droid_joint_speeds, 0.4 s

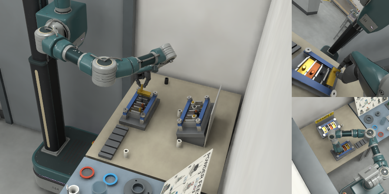R joints 89 21 -93 81 121 -105 -117, 464 -21 131, 1 0 -100, -100 0 -1, 1, tips 15 35 124, 16 56 125, 6 45 63, -10 43 56, -22 41 51. Torso joints 634. Base. Camera 909 -1338 1170, -24 74 -63, 94 34 5

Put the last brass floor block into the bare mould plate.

[-0.04, 0.16, 0.04, 0.24, -0.13, 0.26, 0.06, 1.00, 0.000, 0.000, 0.000, 0.000, 0.000, 0.000, 0.000, 0.000, 0.000, 0.000, 0.000, 0.000, 0.000, 0.000, 0.000, 0.000, 0.000, 0.000, 0.000]
